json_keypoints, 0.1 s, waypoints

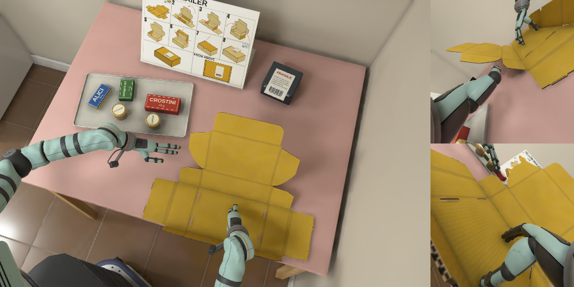R 588 -214 794, 3 0 -100, 78 63 2, 78, tips 13 -5 103, 18 85 105, 3 86 105. L 602 143 807, 14 -15 -98, -67 71 -21, 32, tips 57 -79 48, 22 -120 83, 4 -129 85. Base. Camera 369 -327 2080, 29 24 -93, 64 -77 0
{"right": {"points": [585.4, -214.3, 913.6, 550.2, -245.2, 792.6, 626.6, -183.1, 794.6], "thumb": [12.9, -5.3, 103.4], "index": [17.8, 85.3, 105.1], "middle": [3.5, 86.1, 105.2]}, "left": {"points": [584.6, 160.8, 924.5, 584.3, 161.5, 801.6, 619.4, 124.3, 812.5], "thumb": [56.6, -79.3, 47.9], "index": [22.3, -119.7, 82.7], "middle": [3.7, -128.7, 85.4]}, "base": [0.0, 0.0, 0.000]}

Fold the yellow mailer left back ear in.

{"right": {"points": [588.8, -212.5, 898.3, 555.1, -240.2, 779.0, 620.0, -187.4, 777.7], "thumb": [15.3, -2.4, 104.1], "index": [17.7, 85.5, 105.7], "middle": [3.6, 82.1, 107.2]}, "left": {"points": [586.6, 160.5, 922.9, 585.6, 161.4, 800.1, 621.3, 123.7, 810.9], "thumb": [57.2, -78.8, 48.8], "index": [22.6, -122.1, 79.4], "middle": [3.8, -128.9, 85.2]}, "base": [-0.5, 0.8, -0.001]}
